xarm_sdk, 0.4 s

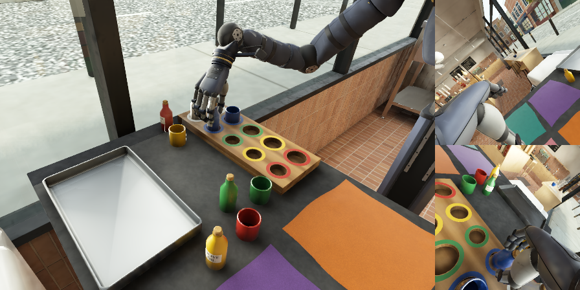R 489 -464 75, 0 0 -100, 94 35 0, 48, tips 15 15 124, 21 78 125, 4 78 126, -13 79 122, -28 81 110. L 509 190 322, 41 -9 -91, -89 19 -42, 96, tips 15 12 123, 21 -106 124, 4 -106 125, -13 -107 122, -28 -104 102. Base. Camera 948 45 479, -55 -58 -60, -75 66 4
right.set_servo_cartesian([489.5, -463.7, 75.3, 179.8, -0.1, 110.5])
right.set_gripper_position(423)
right.move_thumb(15.0, 15.4, 124.5)
right.move_index(21.5, 78.0, 125.2)
right.move_middle(3.6, 78.2, 125.8)
right.move_ring(-12.7, 79.4, 121.9)
right.move_little(-27.7, 80.8, 109.5)
left.set_servo_cartesian([509.2, 190.3, 322.0, -155.1, 0.0, -102.3])
left.set_gripper_position(850)
left.move_thumb(15.0, 12.0, 123.1)
left.move_index(21.1, -105.7, 124.2)
left.move_middle(4.0, -106.2, 125.3)
left.move_ring(-12.5, -106.9, 121.5)
left.move_little(-28.2, -104.4, 102.2)
base.move(0.0, 0.0, 0.0)

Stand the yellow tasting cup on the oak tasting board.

right.set_servo_cartesian([489.0, -463.4, 112.9, 179.9, -0.2, 110.5])
right.set_gripper_position(429)
right.move_thumb(15.0, 15.1, 124.5)
right.move_index(21.4, 78.1, 125.2)
right.move_middle(3.6, 78.1, 125.8)
right.move_ring(-12.6, 79.5, 121.9)
right.move_little(-27.7, 81.0, 109.5)
left.set_servo_cartesian([509.2, 190.4, 322.0, -155.1, 0.0, -102.2])
